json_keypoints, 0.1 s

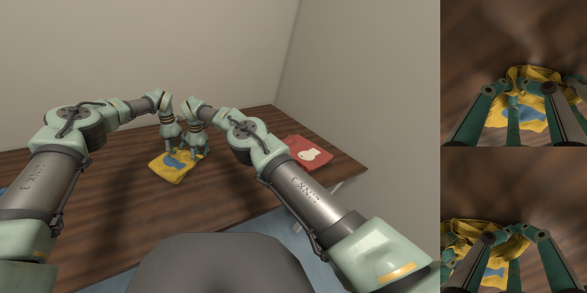R 604 99 816, 0 0 -100, -79 -61 0, 4, tips 0 -3 147, 8 5 148, -14 10 147. L 637 211 827, -6 -6 -100, 28 -96 4, 7, tips 0 13 145, 3 -4 147, -14 -9 142. Base. Head 0 40. Camera 111 1 1292, 76 0 -65, 0 -100 0
{"right": {"points": [603.2, 98.8, 935.7, 612.9, 106.2, 815.7, 594.3, 91.7, 815.7], "thumb": [0.0, -3.5, 147.5], "index": [7.9, 4.6, 147.6], "middle": [-13.7, 9.8, 147.3]}, "left": {"points": [644.1, 217.2, 946.3, 640.7, 197.7, 827.2, 633.2, 223.5, 826.2], "thumb": [0.0, 12.7, 145.3], "index": [2.9, -3.5, 146.6], "middle": [-14.3, -9.4, 142.1]}, "base": [0.0, 0.0, 0.000], "head": [0.000, 0.699]}

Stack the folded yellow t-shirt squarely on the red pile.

{"right": {"points": [596.4, 96.1, 941.0, 607.5, 105.5, 821.4, 591.8, 93.0, 820.7], "thumb": [0.0, -1.4, 146.5], "index": [1.9, 0.6, 146.6], "middle": [-12.5, 7.3, 146.4]}, "left": {"points": [644.7, 217.5, 945.3, 644.5, 186.9, 826.7, 630.5, 234.8, 824.8], "thumb": [0.0, -16.5, 125.6], "index": [-32.5, 19.1, 107.8], "middle": [12.5, 7.2, 121.1]}, "base": [0.0, 0.2, 0.000]}
